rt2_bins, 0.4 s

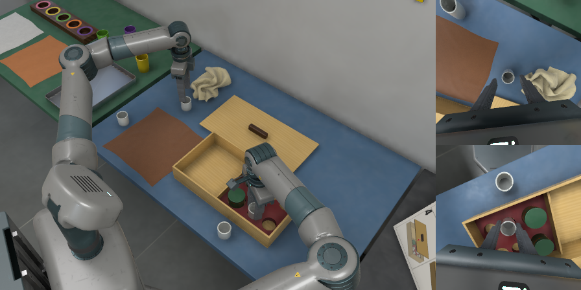R 525 42 48, 0 0 -100, 16 99 0, 41. L 548 590 85, 0 0 -100, 63 78 0, 64. Base. Camera 118 -486 1153, 30 56 -77, 88 -48 -1

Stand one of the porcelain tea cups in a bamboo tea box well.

0 128 128 122 128 128 128 189 128 128 128 128 128 128 127 128 128 128
